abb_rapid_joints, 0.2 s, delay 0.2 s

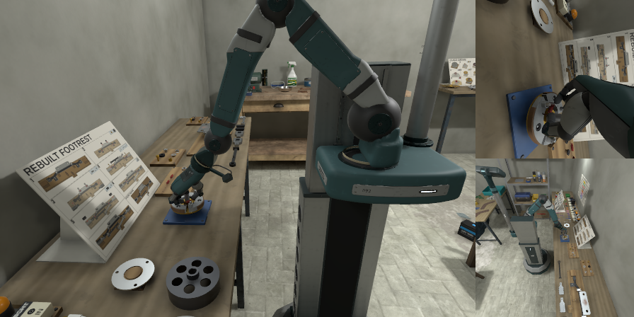R joints 96 36 124 -17 -44, -2 -498 58, -43 -10 -90, 47 -87 -13, 14, tips 17 26 107, 17 65 108, 6 45 62. Torso joints 699. Base. Camera 722 -265 508, -92 -9 -39, -8 100 -4
MoveAbsJ [95.7,35.8,124.0,-17.5,-44.0], vmax, fine, tool0;
g_MoveTo 14.3;
Set_thumb [17.0,26.0,107.4];
Set_index [17.4,65.3,107.7];
Set_middle [6.3,45.3,62.3];
Set_torso [698.7];
Set_base [0.0,0.0,0.0];

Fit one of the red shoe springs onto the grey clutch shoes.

MoveAbsJ [95.6,35.8,126.1,-22.5,-44.1], vmax, fine, tool0;
g_MoveTo 0.0;
Set_thumb [17.2,30.6,105.6];
Set_index [18.3,59.1,105.1];
Set_middle [6.3,45.3,62.2];
Set_base [-0.1,0.0,0.0];
